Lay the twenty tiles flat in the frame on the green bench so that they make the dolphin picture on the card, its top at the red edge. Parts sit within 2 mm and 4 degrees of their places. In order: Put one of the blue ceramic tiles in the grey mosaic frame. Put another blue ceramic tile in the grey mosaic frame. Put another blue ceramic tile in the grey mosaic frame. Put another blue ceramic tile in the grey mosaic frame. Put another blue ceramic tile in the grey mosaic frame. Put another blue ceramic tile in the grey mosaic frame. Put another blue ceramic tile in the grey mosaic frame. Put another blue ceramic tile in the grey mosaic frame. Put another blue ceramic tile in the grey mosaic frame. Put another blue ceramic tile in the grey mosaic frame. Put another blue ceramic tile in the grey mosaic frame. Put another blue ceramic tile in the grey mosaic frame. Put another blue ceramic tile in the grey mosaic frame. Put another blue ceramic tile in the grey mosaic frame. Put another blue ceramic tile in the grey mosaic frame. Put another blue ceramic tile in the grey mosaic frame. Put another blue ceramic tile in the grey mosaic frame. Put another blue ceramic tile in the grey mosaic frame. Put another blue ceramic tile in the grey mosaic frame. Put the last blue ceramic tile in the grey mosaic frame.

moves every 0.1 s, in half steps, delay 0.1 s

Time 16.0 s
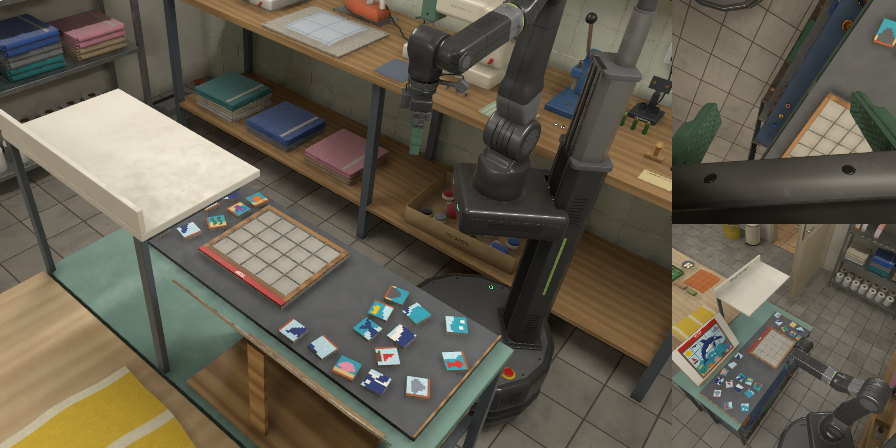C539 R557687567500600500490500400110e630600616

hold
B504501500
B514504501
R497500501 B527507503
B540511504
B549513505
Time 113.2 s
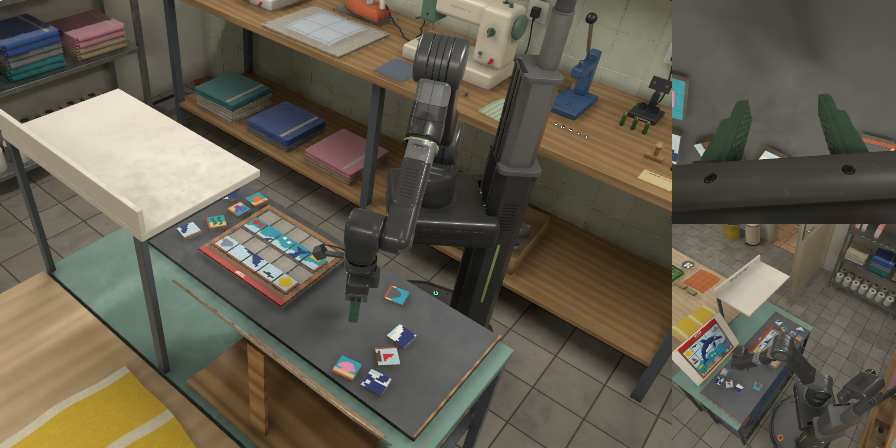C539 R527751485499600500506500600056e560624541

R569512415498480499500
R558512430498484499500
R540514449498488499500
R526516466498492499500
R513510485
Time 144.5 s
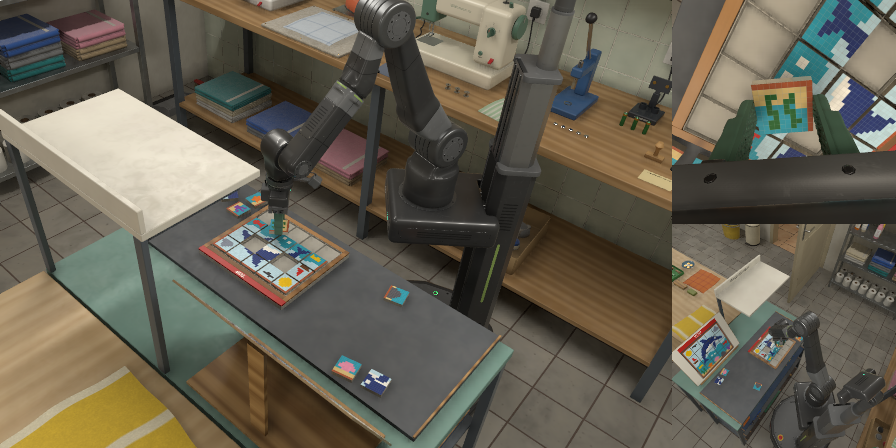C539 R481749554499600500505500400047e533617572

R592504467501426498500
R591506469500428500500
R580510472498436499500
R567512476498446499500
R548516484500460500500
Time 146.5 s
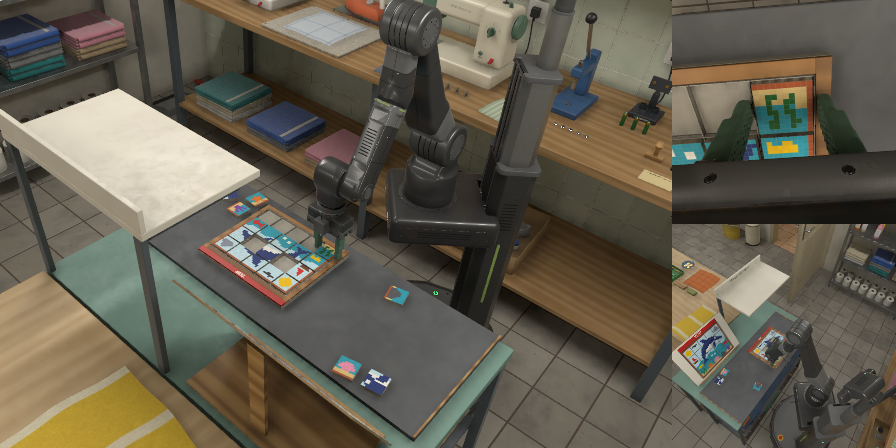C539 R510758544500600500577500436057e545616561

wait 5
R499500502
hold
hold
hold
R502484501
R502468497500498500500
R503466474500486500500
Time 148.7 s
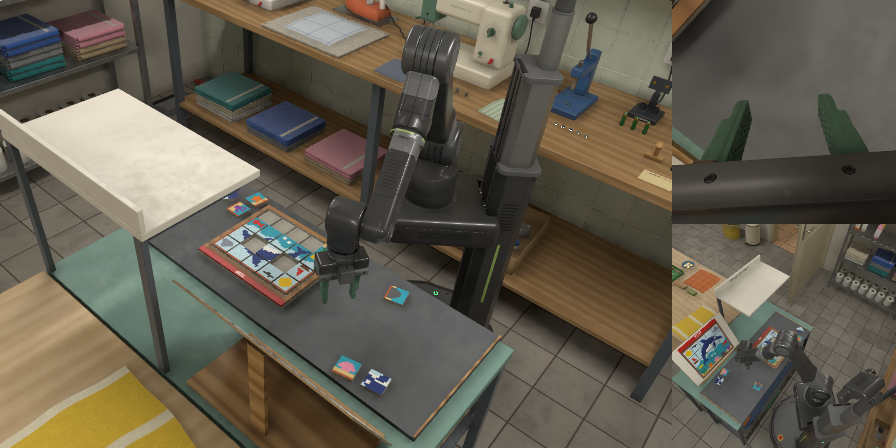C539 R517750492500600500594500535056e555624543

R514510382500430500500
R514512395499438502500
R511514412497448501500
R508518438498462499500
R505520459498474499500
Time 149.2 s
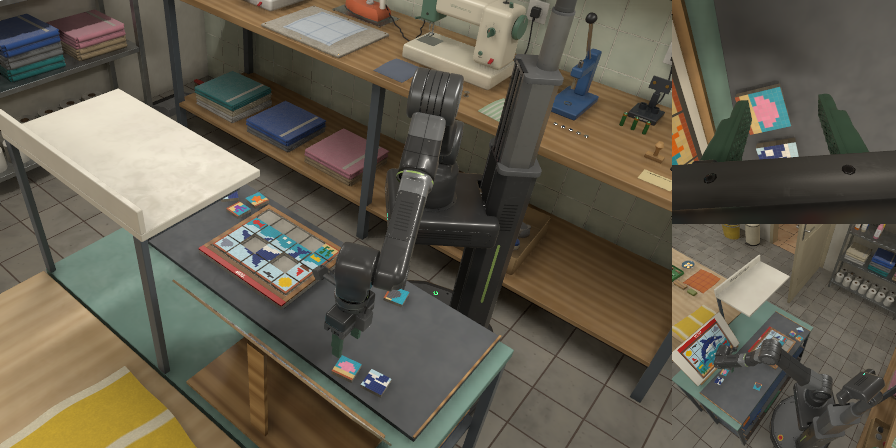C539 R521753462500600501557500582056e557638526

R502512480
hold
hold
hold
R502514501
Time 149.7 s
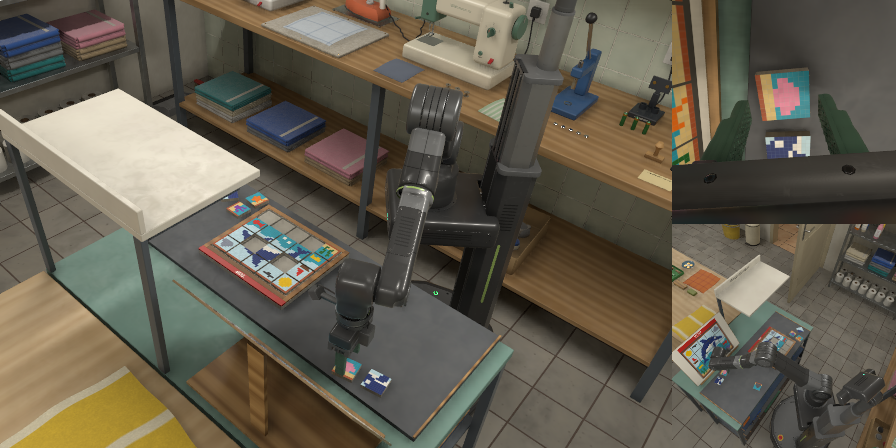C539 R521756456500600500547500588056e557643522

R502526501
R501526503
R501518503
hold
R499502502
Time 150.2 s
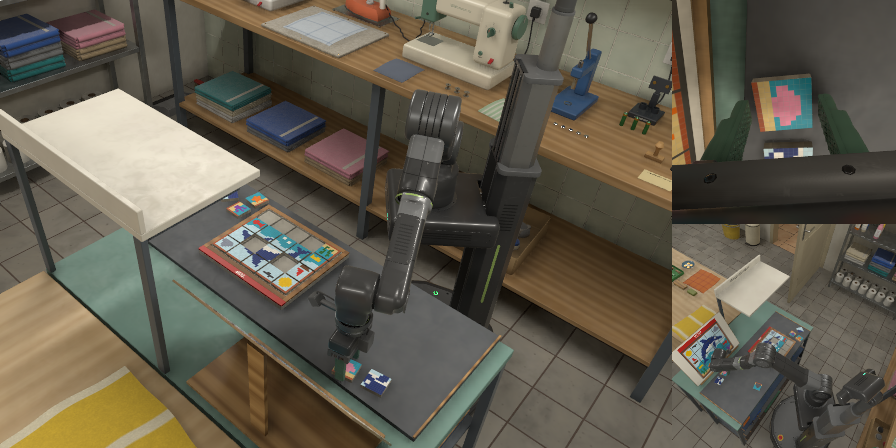C539 R521761456500600500547500588056e557645521

R499500502500500500460
R501500503500500500460
R502498501500500500460
hold
hold
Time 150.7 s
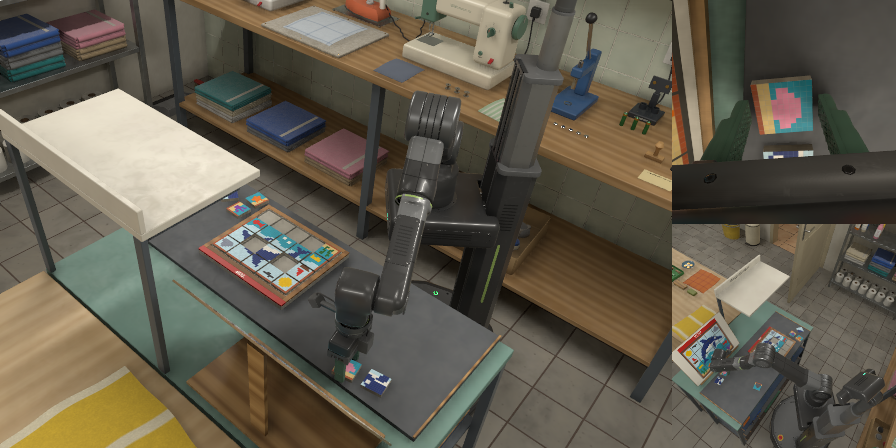C539 R521761456500600500547500588056e556646520

R501498503500500500490
R501498503500500500490
R499498502500500500490
hold
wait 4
R501474503
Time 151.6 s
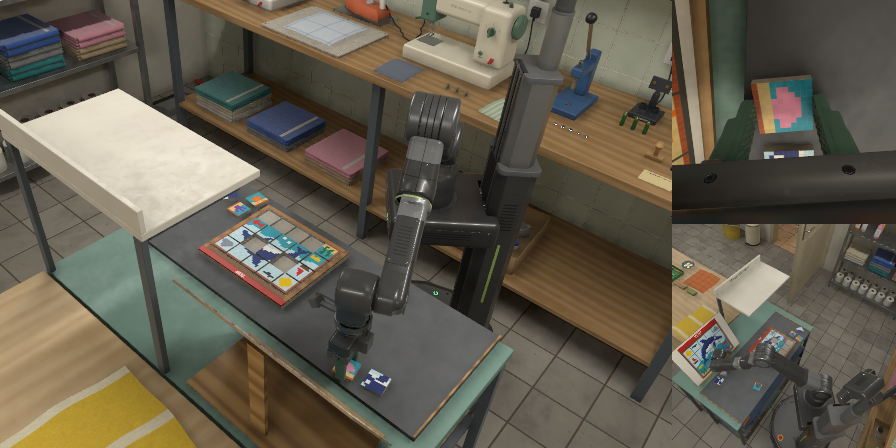C539 R521761456500600500547500588047e556646520

R500452504500502500500
R496452519500516500500
R490470538500532500500
R483480562500552500500
R479484578500570500500
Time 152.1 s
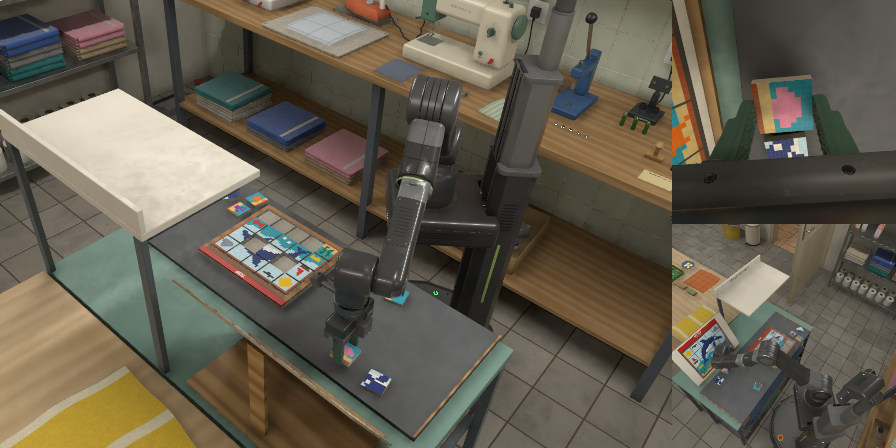C539 R520753461500600500561500579047e557639525

R476486583500576500500
R475490585500576500500
R477492586500576500500
R477492586502576501500
R477492586502576501500
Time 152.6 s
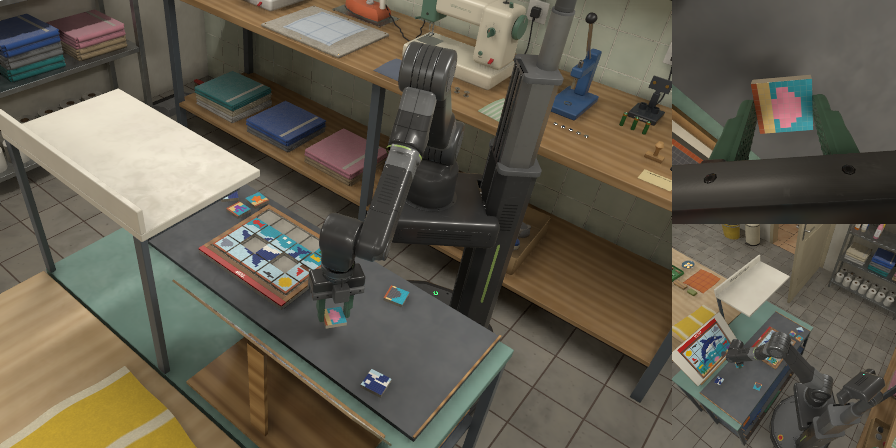C539 R513750484500600499598500519047e553628537

R476492583500578500500
R475494585500578500500
R477496586501576498500
R478498584501576498500
R476498583500576500500
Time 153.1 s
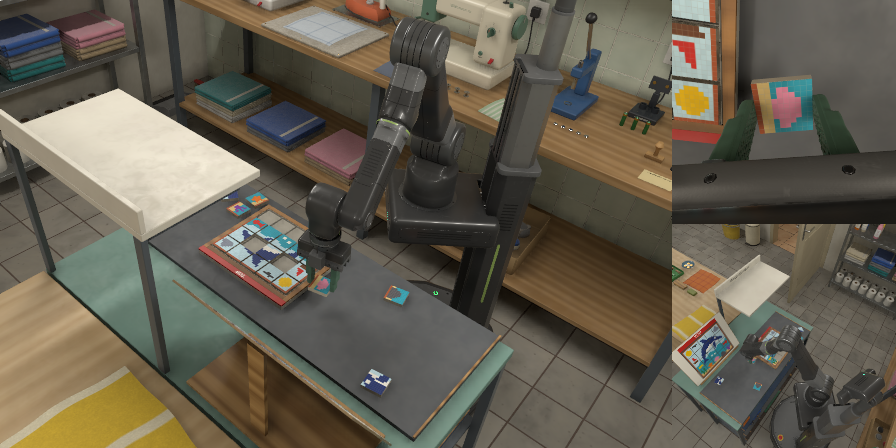C539 R506749506500600500586500449047e550621549

R478500584502576501500
R478500584502576501500
R477502586500576500500
R475502585500576500500
R476504583502576501500
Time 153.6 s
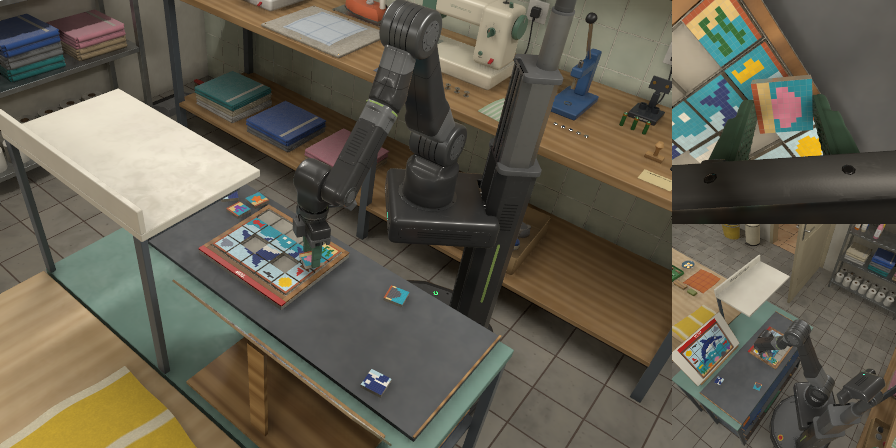C539 R499749529501600500530500405047e545617560

R478504584502576501500
R478506584500576500500
R478506584500576500500
R479508573502568501500
R483510562502556501500
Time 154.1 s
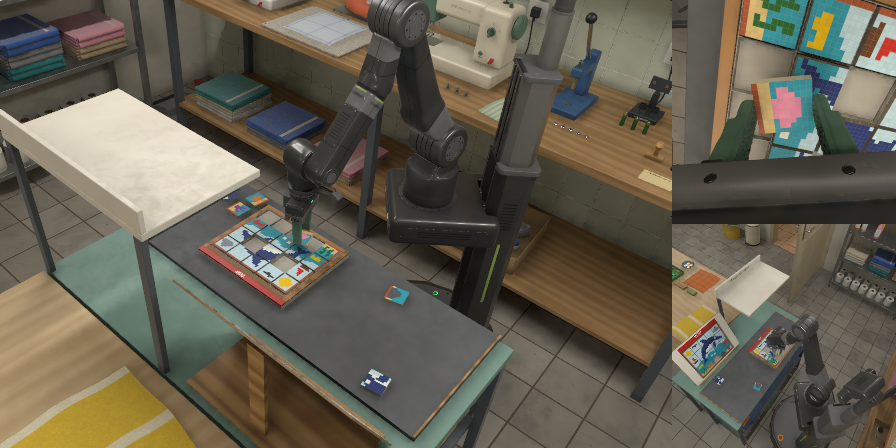C539 R493751551501600500459500409047e540615569

R488512546500540500500
R494512531500526500500
R498508515502514501500
hold
hold
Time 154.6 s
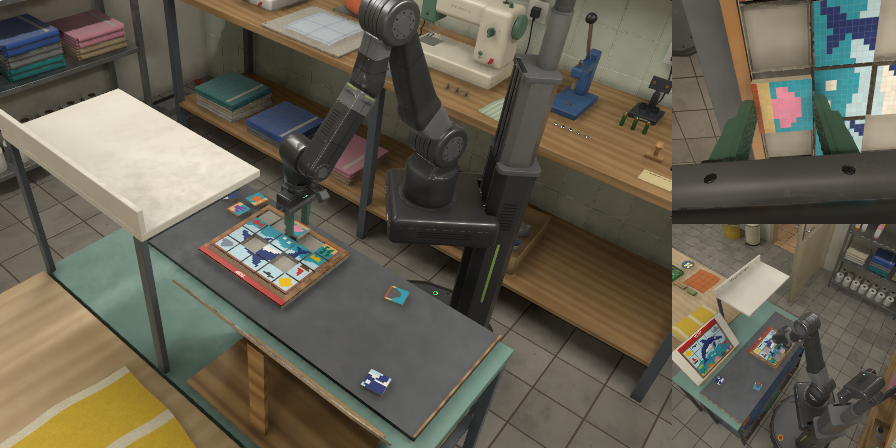C539 R490754560500600501435501424047e535616573

hold
R501506503
R501514503
R502514501
R502510501
hold
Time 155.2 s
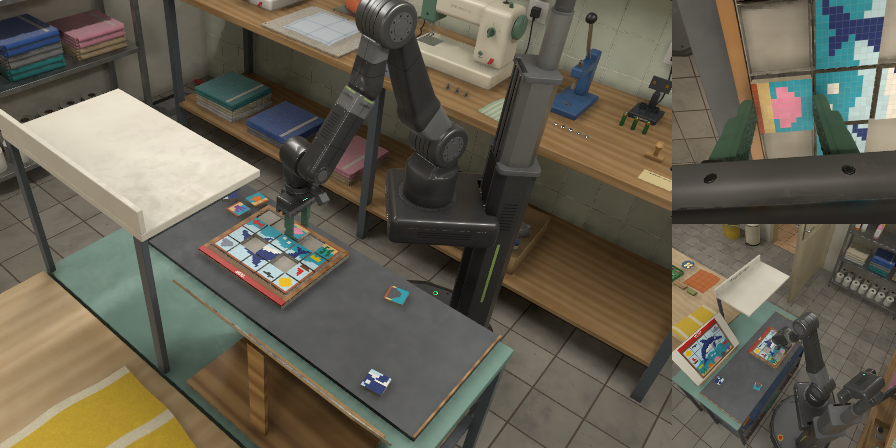C539 R490757560500600501436501424047e533617571

R502502501499500502510
R502500501499500502509
hold
hold
hold
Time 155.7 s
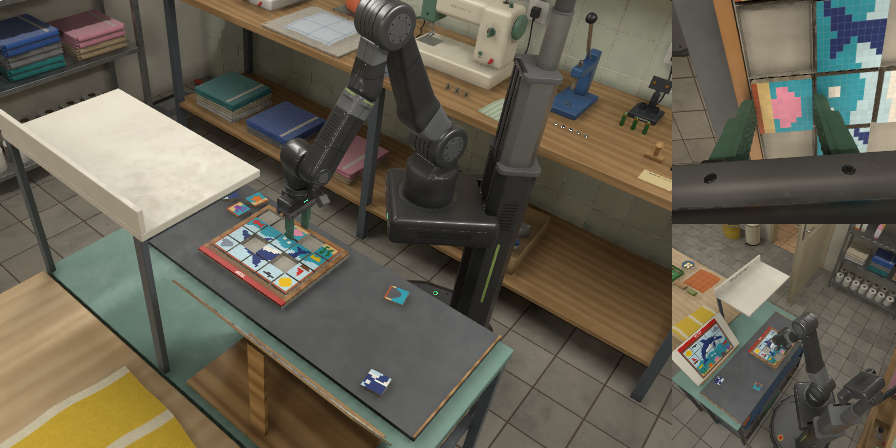C539 R490758560500600500436500424047e533617571

hold
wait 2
R502486501
R498476503
R477472517
R452474532
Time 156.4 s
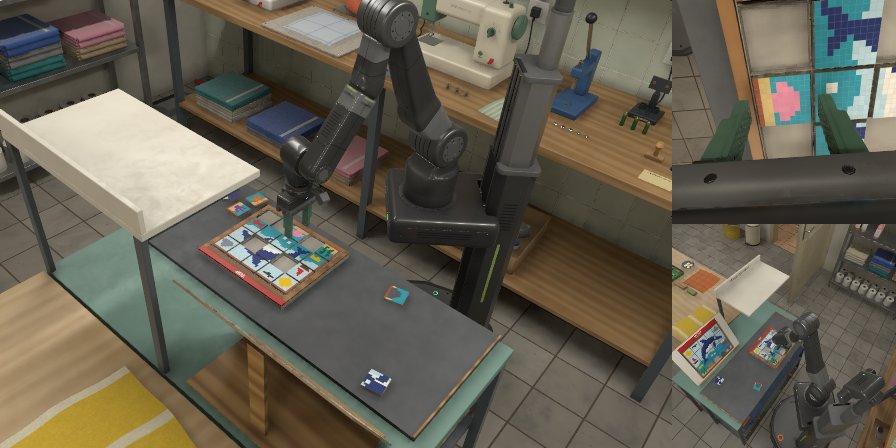C539 R490755560500600500436500424056e535616572

R423478550498502499500
R403484565
R395494571500502500500
R396500570502504501500
R407508562
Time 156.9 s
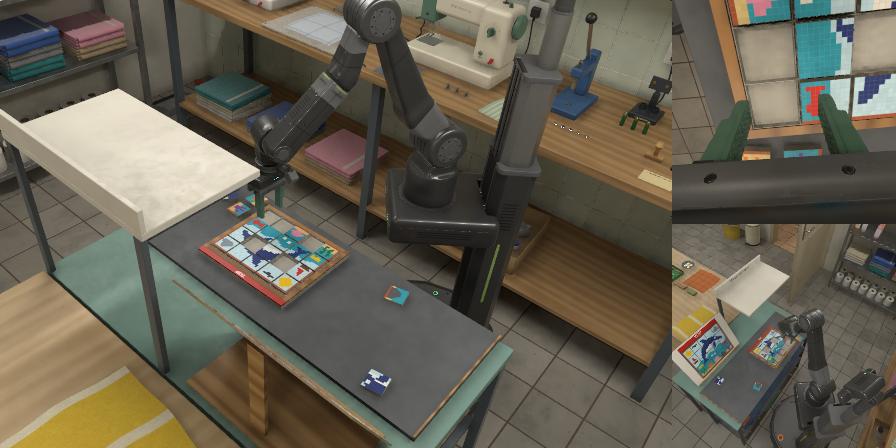C539 R468750574500600499435500424056e525619581

R422514552
R443522539
R465526526
R481516512
R495504504500502500500
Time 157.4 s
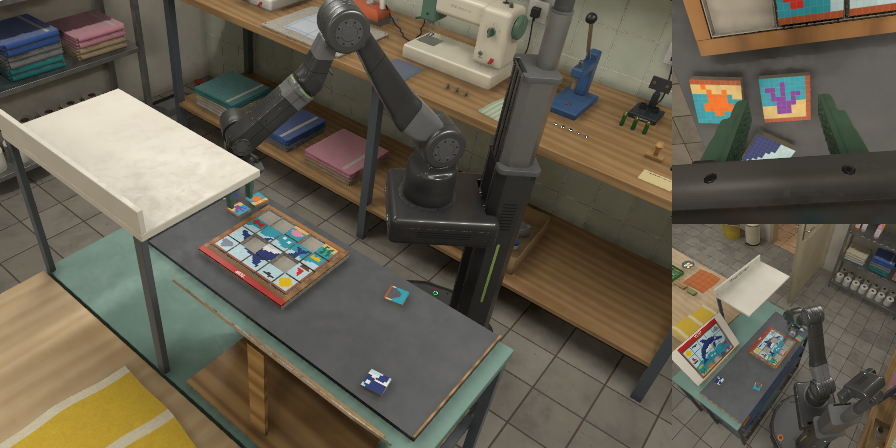C539 R450754586500600500434500425056e511627586

hold
hold
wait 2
R503498499
hold
R503498499
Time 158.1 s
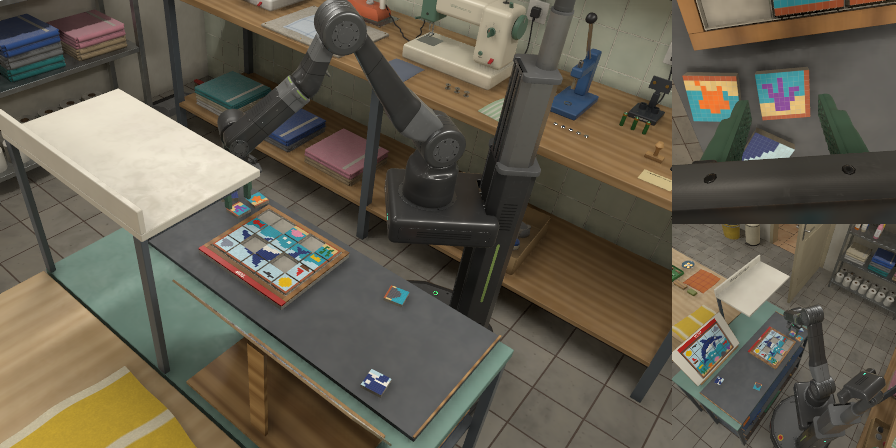C539 R448756587501600500433500426056e510628587

hold
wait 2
R502514501
R502528501
R502528501
R502518501
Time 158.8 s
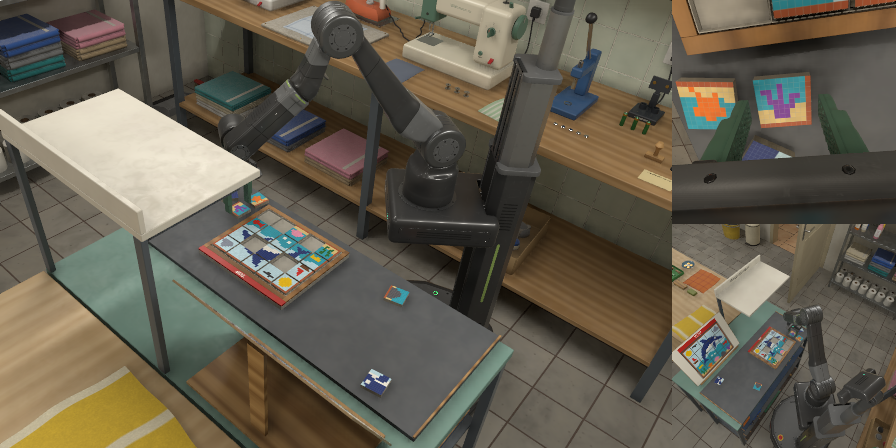C539 R448760587501600500433500426056e508630586

R502508501
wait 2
R503500499500500500460
R503500499500500500460
R502498501500500500460
hold
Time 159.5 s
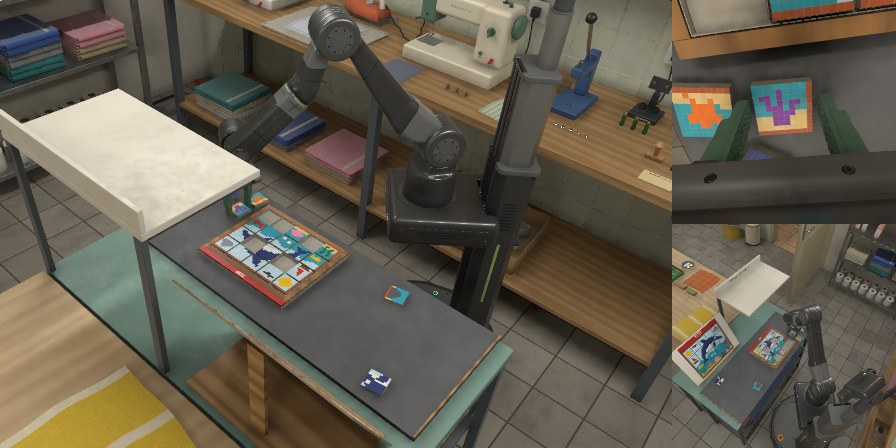C539 R448762586501600500433500426056e507631586

hold
R502500501500500500490
R502498501500500500490
R502498501500500500490
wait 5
R502474501
R503452499499502502500
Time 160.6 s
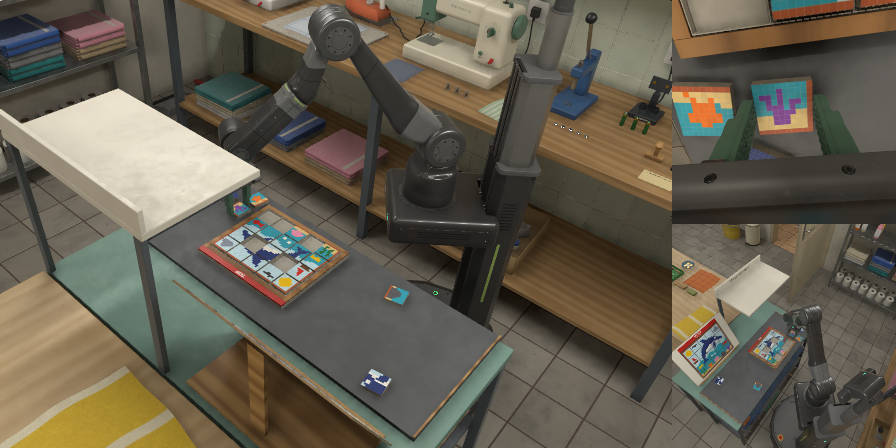C539 R448761587501600500433500426047e507631586

R509452496499516502500
R517468494500532500500
R527480490500550500500
R536486486500566500500
R537490484500572500500
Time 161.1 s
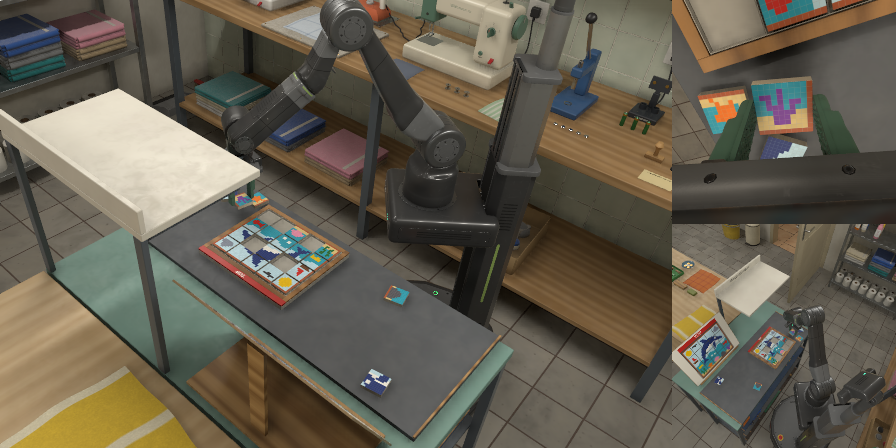C539 R452752585500600500418500443047e514625586

R537494484500572500500
R537496484500572500500
R538498485500574500500
R539500483500574500500
R537502484500572500500
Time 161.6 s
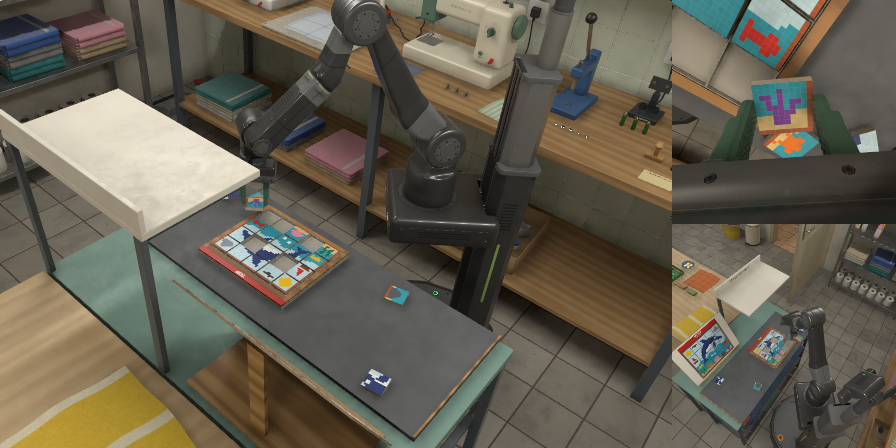C539 R461751580500600500400500509047e520621584

R533506487498564499500
R528508488498554499500
R520510493500540500500
R515510495500526500500
R510508499500512500500
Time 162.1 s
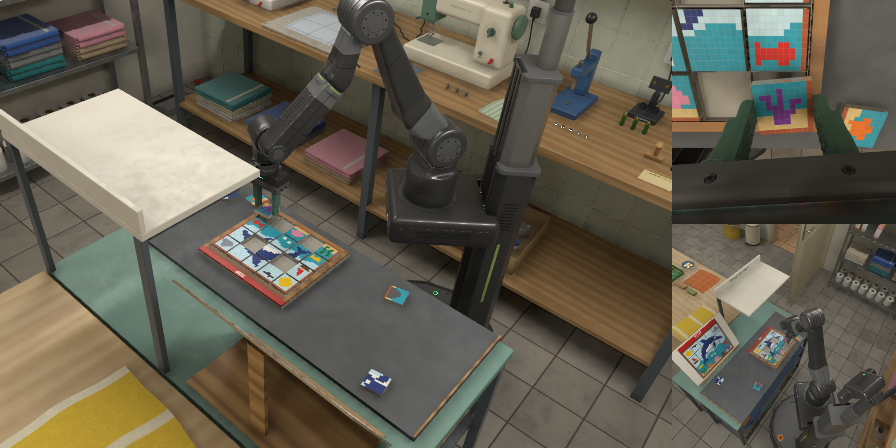C539 R469753577500600500420500559047e523619582

hold
hold
hold
R500506500
R500514500
R500518500
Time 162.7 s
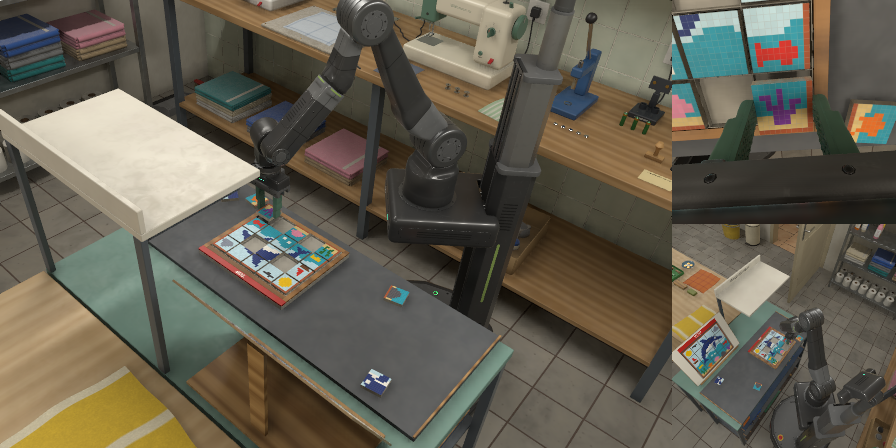C539 R470755577500600500423500564047e523620581

R502516501
R502508501
R502502501500502500510
R502500501500500500509
R502500501
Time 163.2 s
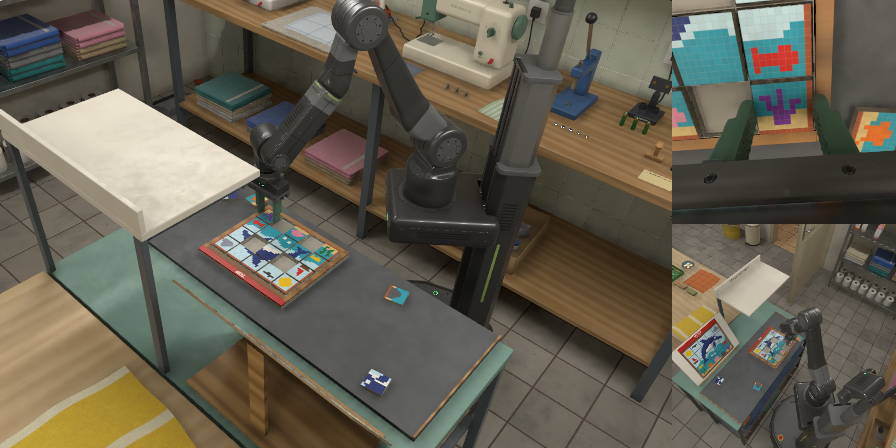C539 R470758577500600500423500564047e520622580

hold
hold
hold
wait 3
R502482501
R499468502500498500500
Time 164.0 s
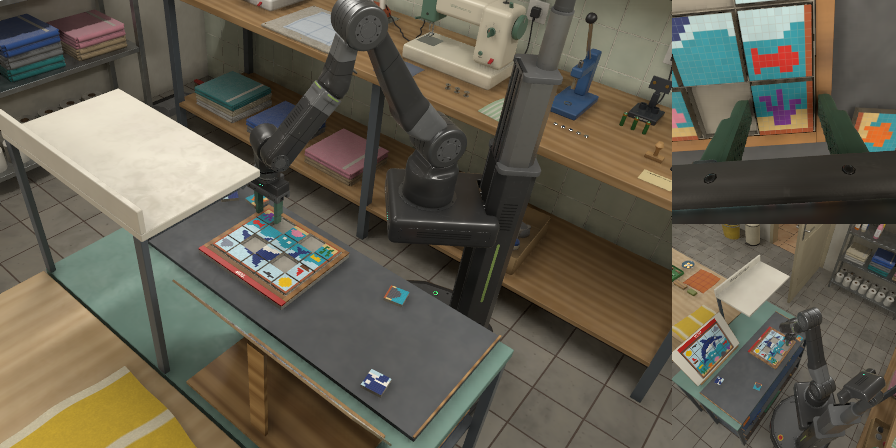C539 R470759576500600500423500564056e520622580

R485466514499486502500
R468474532500470500500
R447482553500452500500
R430486566500436500500
R423494571500430500500
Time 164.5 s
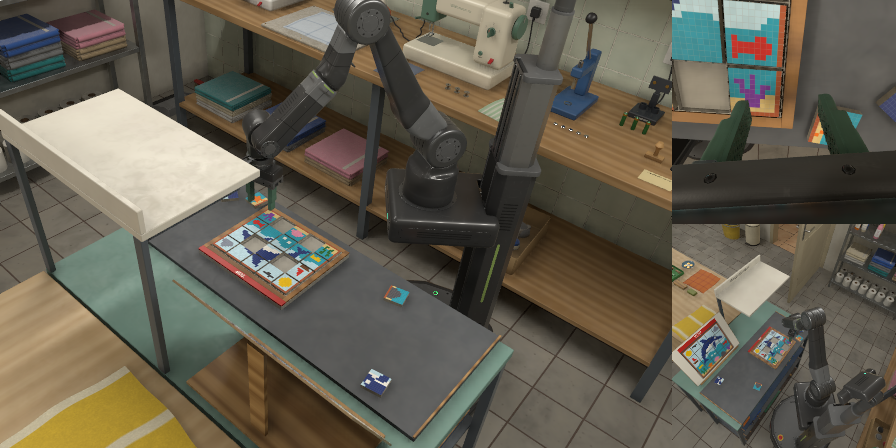C539 R463751583500600500411500546056e520620585

R424500569500430500500
R434506564500438500500
R446512554502448501500
R460518537501462503500
R474522525499476502500
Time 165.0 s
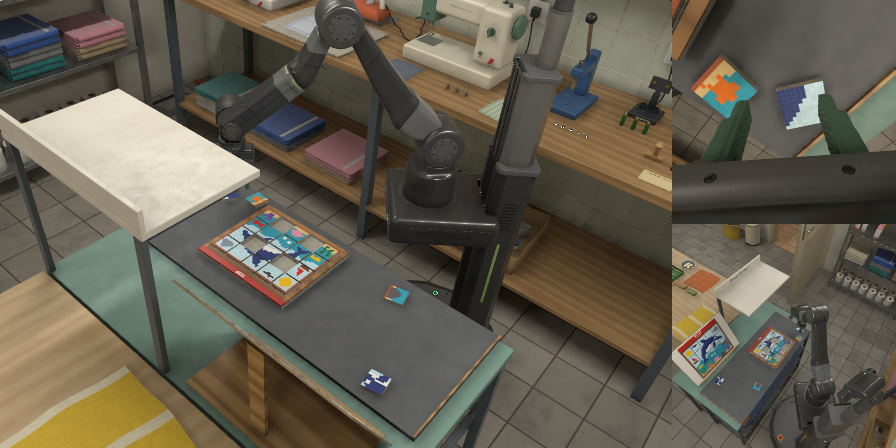C539 R443752600501600500401501488056e508628594

R489516512500488500500
hold
hold
R502498501
R502500501
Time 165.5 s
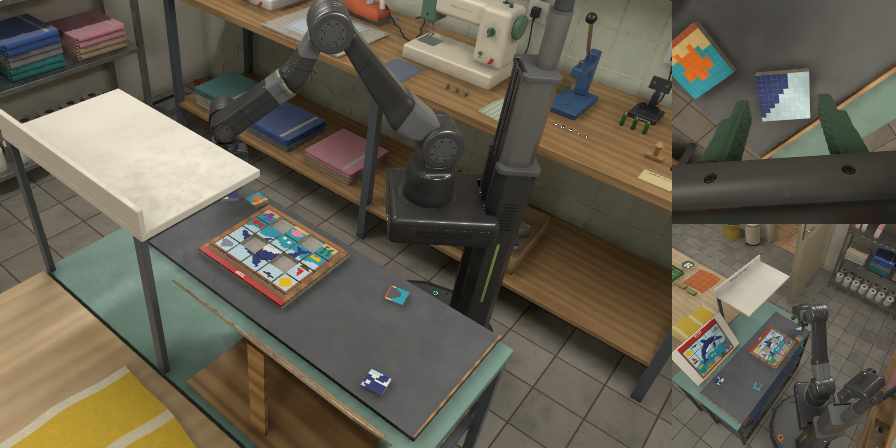C539 R440756603500600500403500476056e505632596

R502512501
R503524499
R502526501
R502518501
R502508501
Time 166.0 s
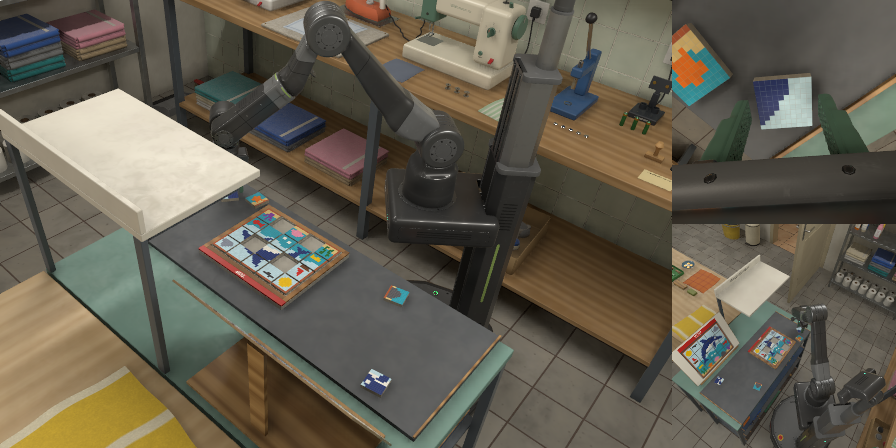C539 R440759603501600500403501476056e503634595

R503502499
R500500500500500500460
R500498500500500500460
R502498501500500500460
hold
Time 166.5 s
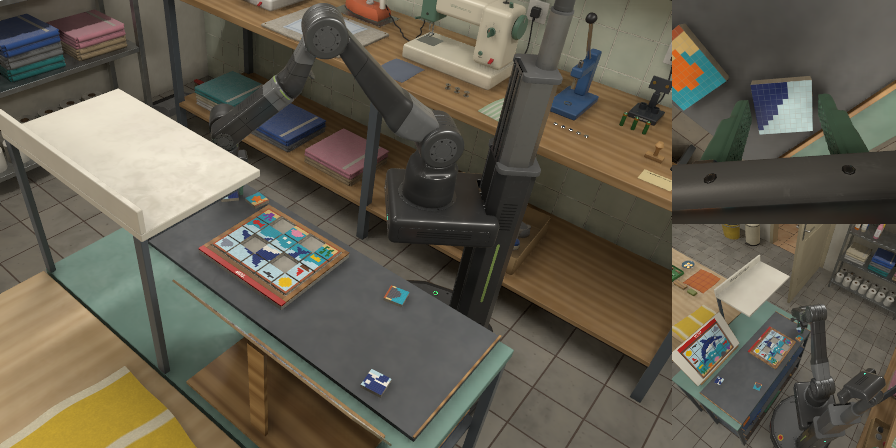C539 R440761603501600500403501476056e502635595

R503498499500500500490
R502498501500500500490
R502498501500500500490
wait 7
R503474499
R504452498499498502500
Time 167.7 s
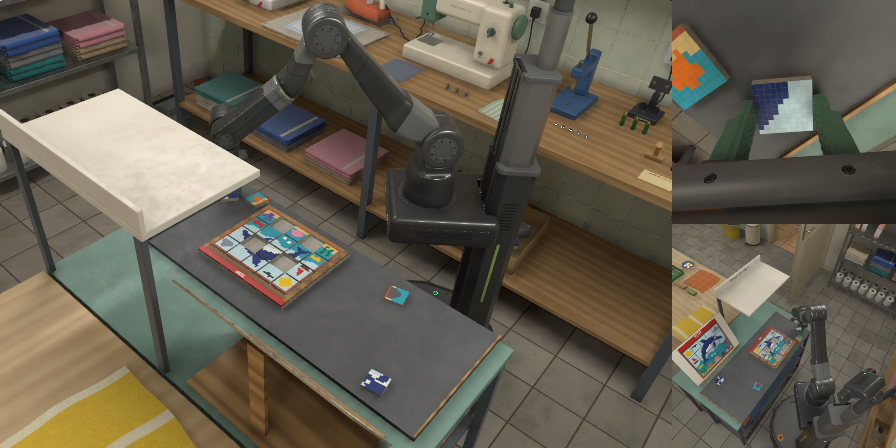C539 R440761603501600500403501476047e502635595

R513450482499484502500
R524464461500466500500
R538476437501446498500
R549482422500430500500
R554486413500424500500
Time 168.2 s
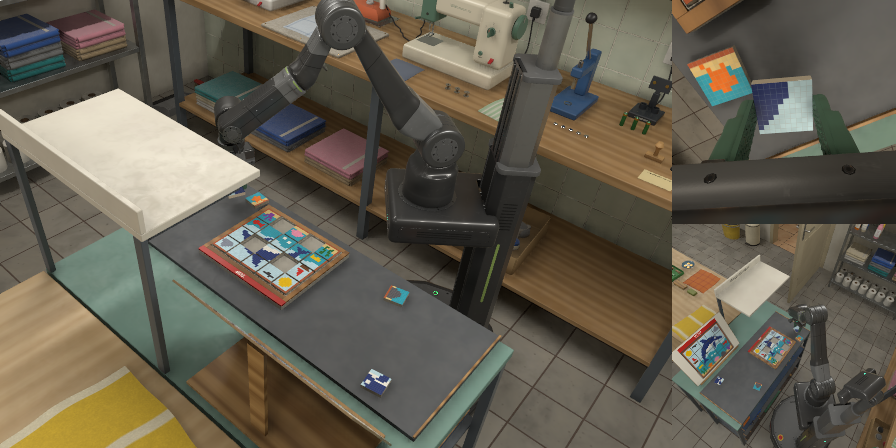C539 R446751593500600500415500447047e510627592

R557488413500424500500
R554492413500422500500
R554492413498422499500
R554496413498424499500
R556498414500424500500
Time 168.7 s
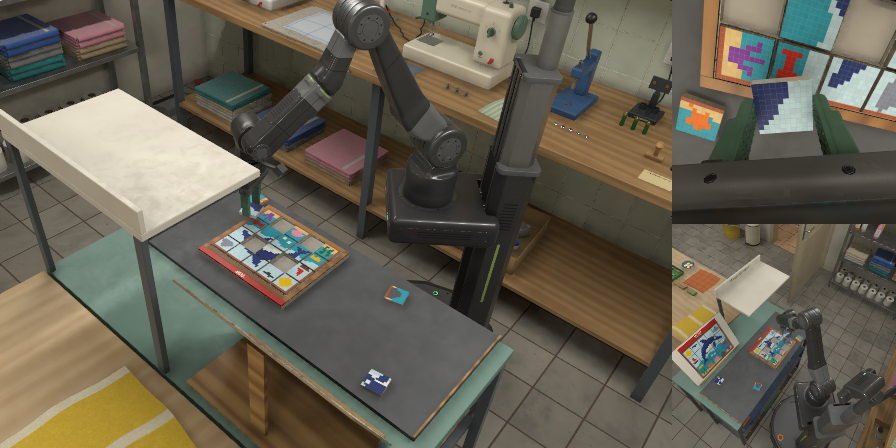C539 R461749569500600500473500404047e521621580

R556500414500422500500
R554502413498422499500
R553506415498424499500
R552508417500426500500
R547508425500432500500
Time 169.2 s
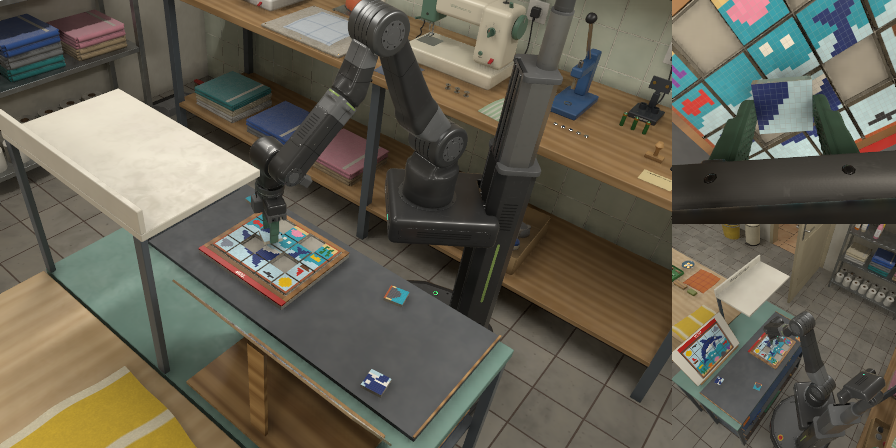C539 R475750545500600500544500410047e530620568

R540510438498444499500
R530516455498460499500
R521518471500472500500
R511510485500486500500
hold
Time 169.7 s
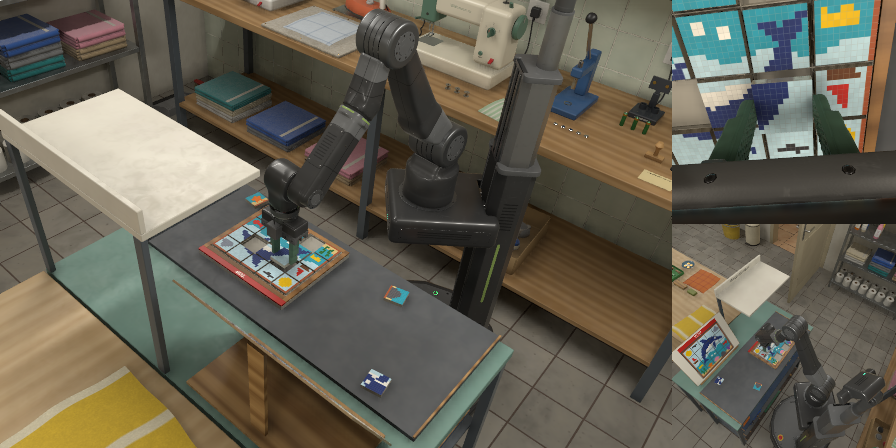C539 R484754532500600501577500436047e534622559

hold
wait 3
R501498503
R501498505
hold
hold
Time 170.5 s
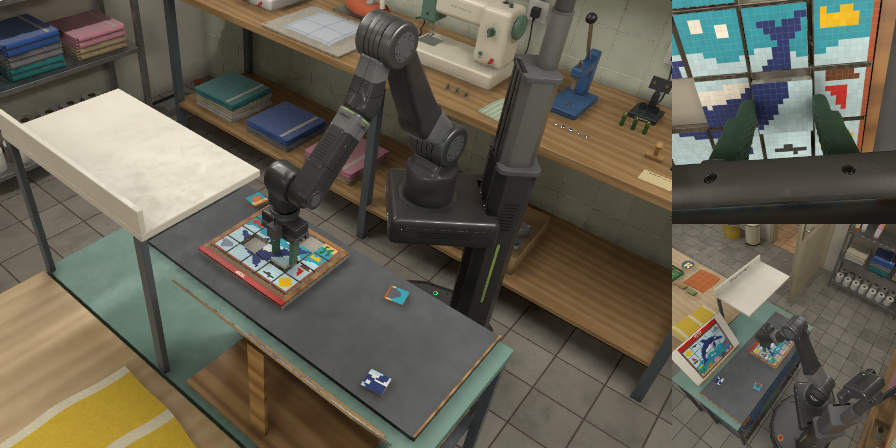C539 R483754532500600501577500436047e534622559

hold
R502506501
R502514501
R502516501
R502510501
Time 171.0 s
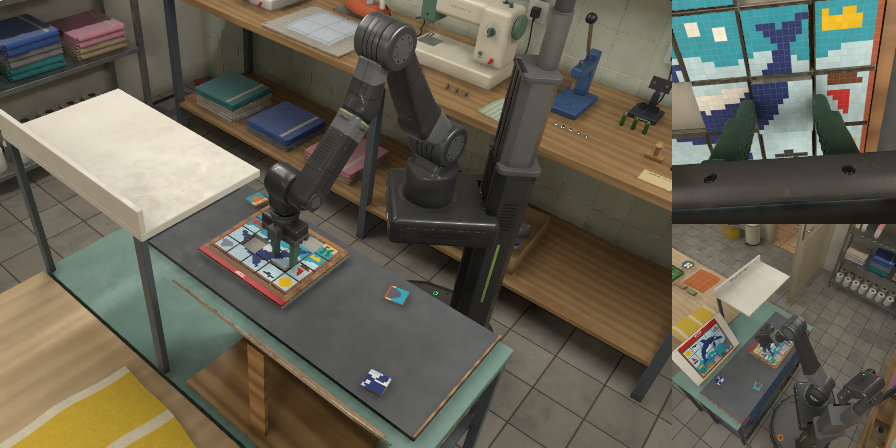C539 R484756532500600501577500436047e533623558

hold
R501500503500500500510
R501500503500500500509
hold
R502498501
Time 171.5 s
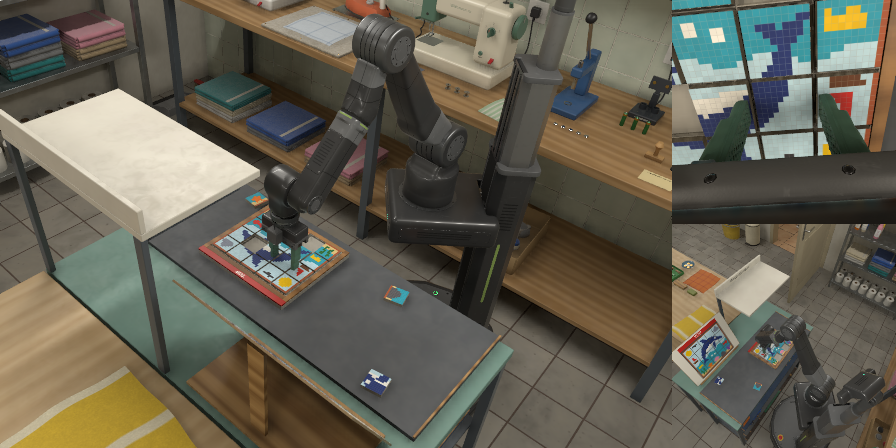C539 R484757532500600501577500436058e532624557

hold
hold
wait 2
R502486501
R504476498
R514474480499498502500
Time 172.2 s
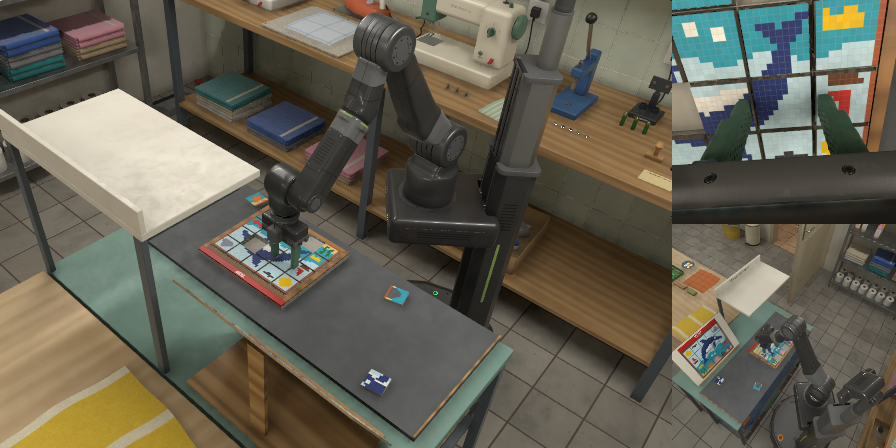C539 R484756532500600501577500436056e533624558

R529478457
R548482428500496500500
R560484407500494500500
R566488400498494499500
R565490399498494499500
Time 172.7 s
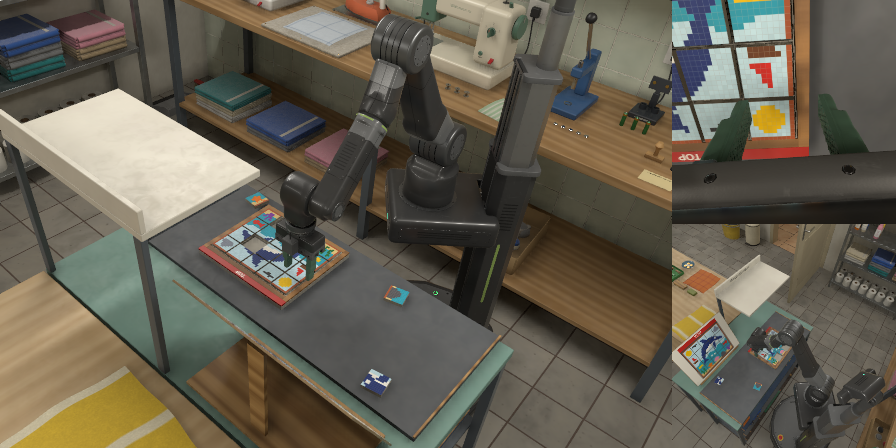C539 R495751514499600501579501439056e541622553

R564492400500494500500
R565494399500494500500
R566498400498494499500
R566500400498496499500
R565502399498496499500
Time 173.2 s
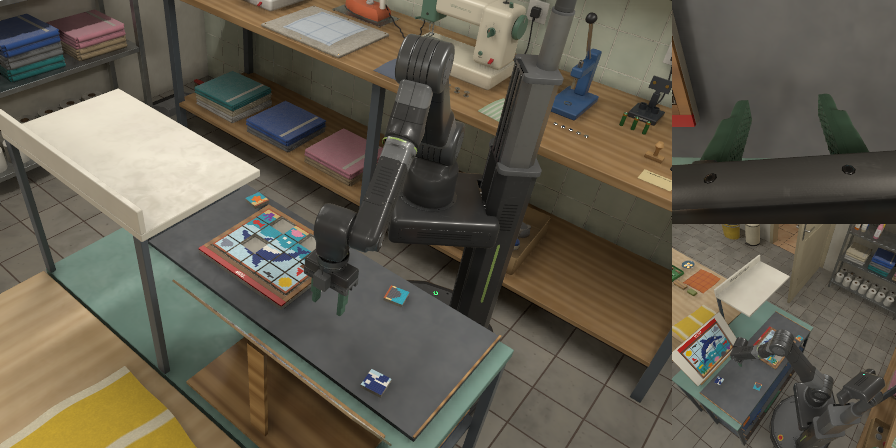C539 R512750486500600501582501443056e552626541

R565504399498494499500
R565506399498494499500
R564508400498494499500
R555512412
R546514427500496500500
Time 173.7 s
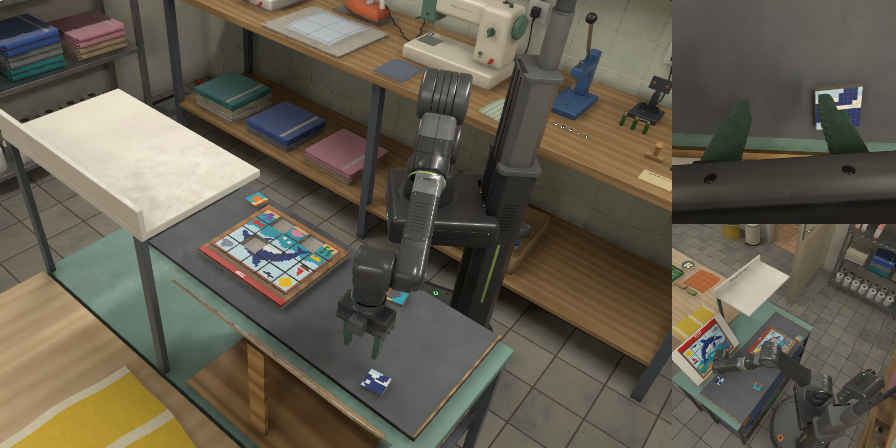C539 R528751461500600500585500447056e561636527

R534518448500496500500
R522518466
R509512484
hold
R502498501
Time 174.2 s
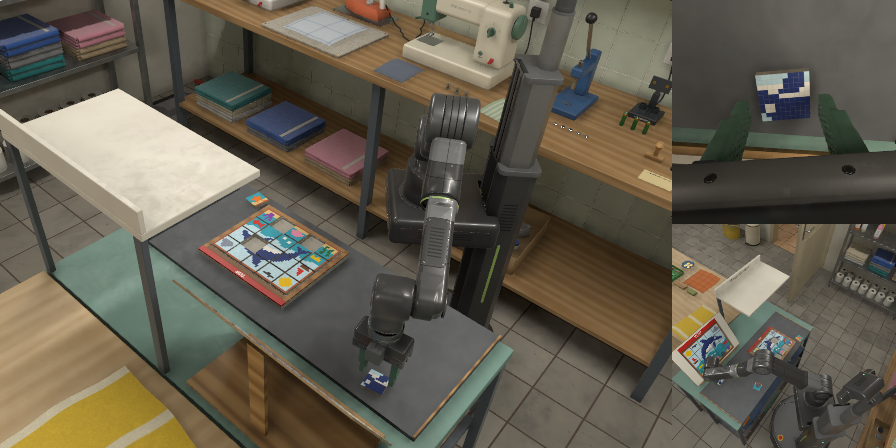C539 R537756448500600501586501449056e566645519

hold
R499500502
R499512502
R499524502
R501524503
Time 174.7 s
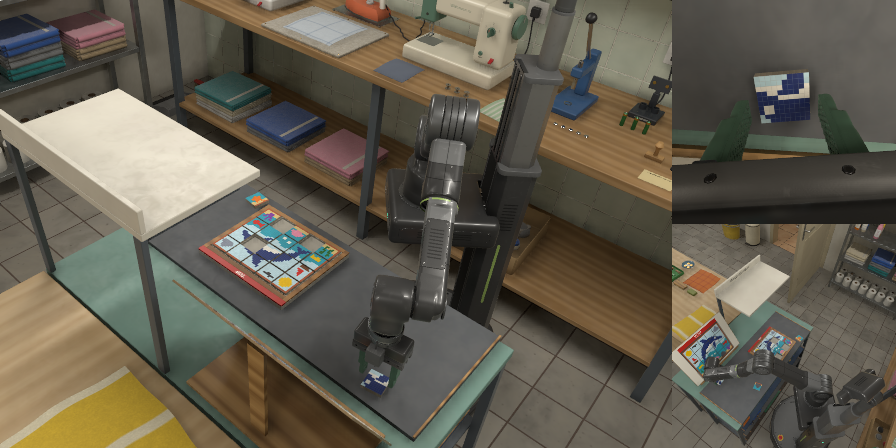C539 R537758447500600500586500449056e566646518

R501518503
R501510503
R499504502
hold
R499498502500500500460
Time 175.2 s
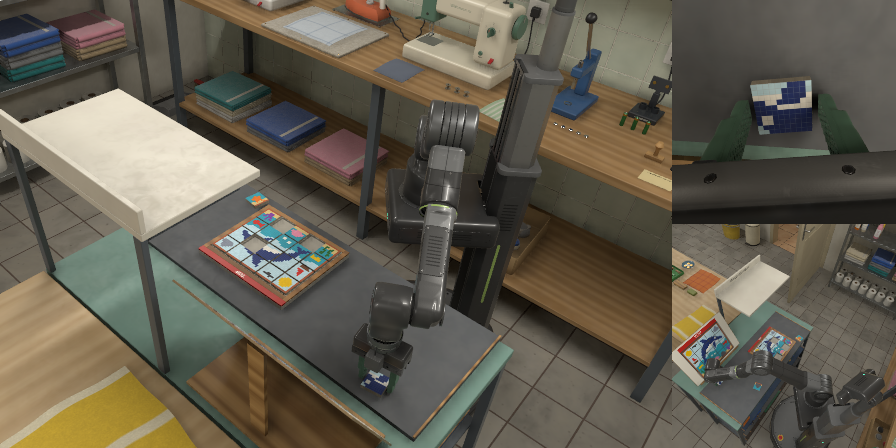C539 R537761447500600500586500449056e565648517

R501498503500500500460
R502498501498500499460
hold
R499498502500500500490
R499498502500500500490
R499498502500500500490
hold
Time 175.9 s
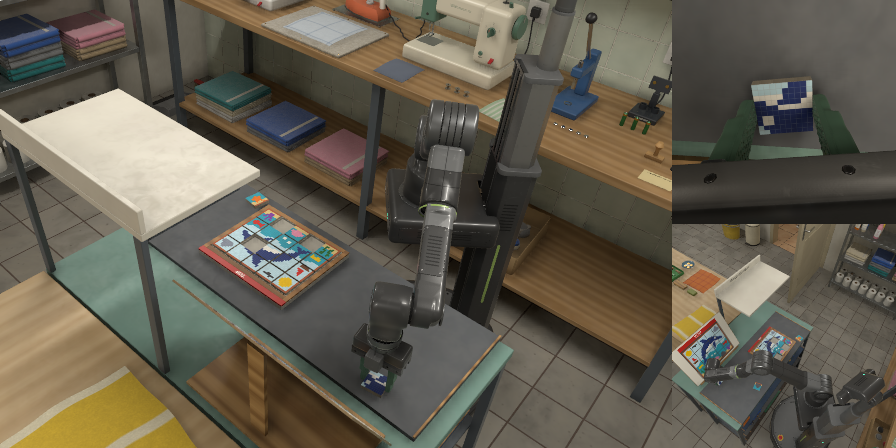C539 R537761447500600500586500449047e565648517

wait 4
R501476503
R499454506
R485452522
R470464545500502500500
R451476571500504500500
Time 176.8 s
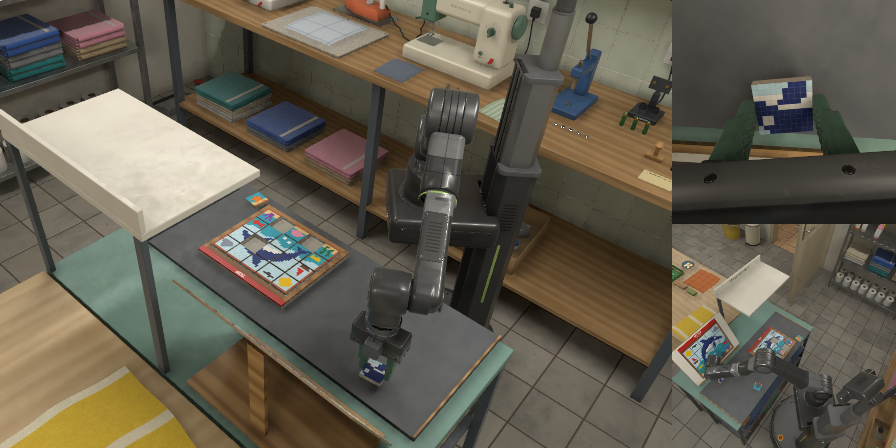C539 R535753450500600500586500449047e565643520

R435482590500504500500
R430486598500504500500
R430488598502504501500
R432490599502504501500
R432492599500504500500
